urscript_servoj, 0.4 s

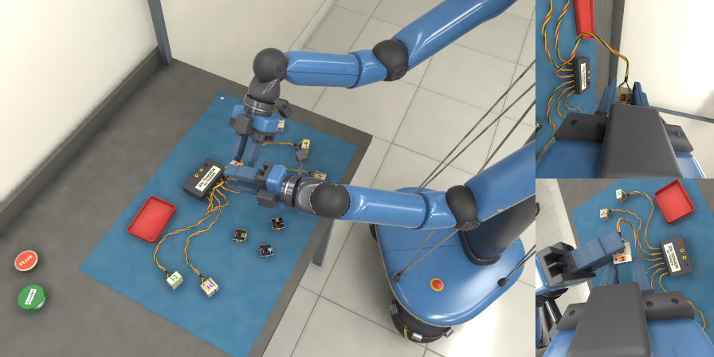R joints -17 54 58 25 -82 -22, 752 86 164, 34 54 -77, 71 -69 -17, 28. L joints 1 25 86 45 -41 45, 774 120 166, 88 -45 -16, 11 -12 99, 29. Torso joints 619. Camera 760 696 1011, -6 -55 -83, -100 10 1
servoj([-0.2959, 0.9487, 1.0148, 0.4333, -1.4247, -0.3872]) # right
rq_move(179) # right
servoj([0.0104, 0.4447, 1.5025, 0.7825, -0.7165, 0.7881]) # left
rq_move(177) # left
set_torso([0.619])

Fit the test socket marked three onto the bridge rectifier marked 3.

servoj([-0.2963, 0.9472, 1.0191, 0.4321, -1.4249, -0.3838]) # right
rq_move(255) # right
servoj([0.0068, 0.4425, 1.5047, 0.7683, -0.7087, 0.8008]) # left
rq_move(104) # left
